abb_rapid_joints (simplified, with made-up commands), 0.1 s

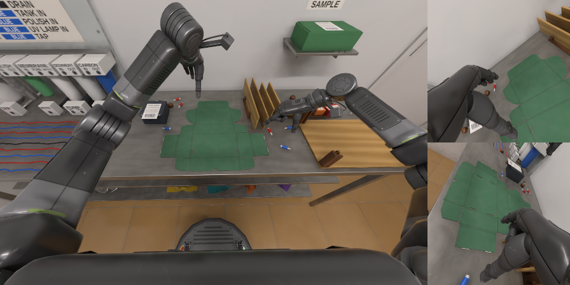R joints 63 59 -56 86 109 -73 -53, 488 -283 135, -3 8 -100, 31 95 7, 72, tips 15 -12 123, 15 106 124, 6 44 74, -10 40 66, -22 39 60. L joints 77 12 -49 87 36 -104 49, 574 44 273, 0 0 -100, -100 0 0, 96, tips 15 12 123, 21 -106 124, 4 -106 125, -13 -107 122, -28 -104 102. Torso joints 293. Base. Head -1 51. Camera 88 -3 574, 59 -1 -81, -2 -100 0
T_ROB_R: MoveAbsJ [63.2,59.0,-56.5,86.1,108.5,-72.6,-52.5], v10, fine, tool0;
T_ROB_R: g_MoveTo 71.9;
T_ROB_R: Set_thumb [15.1,-12.3,123.0];
T_ROB_R: Set_index [15.3,105.5,123.8];
T_ROB_R: Set_middle [6.0,43.7,74.3];
T_ROB_R: Set_ring [-9.8,40.1,66.1];
T_ROB_R: Set_little [-21.7,39.2,59.5];
T_ROB_L: MoveAbsJ [77.2,12.0,-49.2,87.3,35.9,-103.8,48.8], v10, fine, tool0;
T_ROB_L: g_MoveTo 96.0;
T_ROB_L: Set_thumb [15.1,12.0,123.1];
T_ROB_L: Set_index [21.1,-105.7,124.2];
T_ROB_L: Set_middle [4.0,-106.2,125.3];
T_ROB_L: Set_ring [-12.5,-106.9,121.6];
T_ROB_L: Set_little [-28.1,-104.4,102.2];
Set_torso [292.7];
Set_base [0.0,0.0,0.0];
Set_head [-1.0,51.3];

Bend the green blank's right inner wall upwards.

T_ROB_R: MoveAbsJ [66.4,55.9,-60.1,85.2,108.7,-73.2,-57.0], v200, fine, tool0;
T_ROB_R: g_MoveTo 71.6;
T_ROB_R: Set_thumb [14.9,-12.0,123.1];
T_ROB_R: Set_index [15.6,105.6,124.2];
T_ROB_R: Set_middle [6.0,43.7,74.2];
T_ROB_R: Set_ring [-9.8,40.2,66.0];
T_ROB_R: Set_little [-21.5,39.2,59.4];
T_ROB_L: MoveAbsJ [77.2,11.9,-49.2,87.4,35.9,-103.9,48.8], v10, fine, tool0;
